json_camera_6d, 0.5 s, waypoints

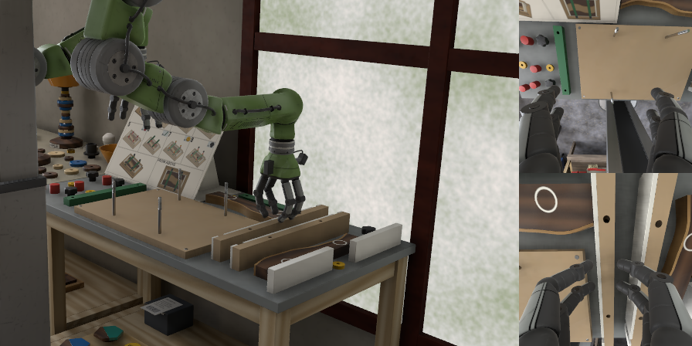R 45 96 1632, -4 97 24, 74 19 -64, 33, tips 18 -24 146, 18 25 146, -18 24 146, -18 -24 146. L -317 -137 1739, -4 97 24, 73 20 -66, 126, tips 18 74 147, 18 -74 147, -18 -74 147, -18 74 147. Base. Camera 1333, 4 -97 -24
{"right": {"position": [0.045, 0.096, 1.632], "rotation": [0.669, -0.152, 0.728, 0.742, 0.194, -0.642], "gripper": 0.033, "thumb": [0.018, -0.024, 0.146], "index": [0.018, 0.025, 0.146], "middle": [-0.018, 0.024, 0.146], "ring": [-0.018, -0.024, 0.146]}, "left": {"position": [-0.317, -0.137, 1.739], "rotation": [0.683, -0.148, 0.715, 0.729, 0.196, -0.656], "gripper": 0.126, "thumb": [0.018, 0.074, 0.147], "index": [0.018, -0.074, 0.147], "middle": [-0.018, -0.074, 0.147], "ring": [-0.018, 0.074, 0.147]}, "base": [0.000, 0.000, 0.000]}

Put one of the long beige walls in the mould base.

{"right": {"position": [0.045, 0.119, 1.638], "rotation": [0.669, -0.152, 0.727, 0.742, 0.194, -0.642], "gripper": 0.028, "thumb": [0.018, -0.020, 0.146], "index": [0.018, 0.022, 0.146], "middle": [-0.018, 0.021, 0.146], "ring": [-0.018, -0.020, 0.146]}, "left": {"position": [-0.317, -0.137, 1.739], "rotation": [0.683, -0.148, 0.715, 0.729, 0.196, -0.656], "gripper": 0.126, "thumb": [0.018, 0.074, 0.147], "index": [0.018, -0.074, 0.147], "middle": [-0.018, -0.074, 0.147], "ring": [-0.018, 0.074, 0.147]}, "base": [0.000, 0.000, 0.000]}
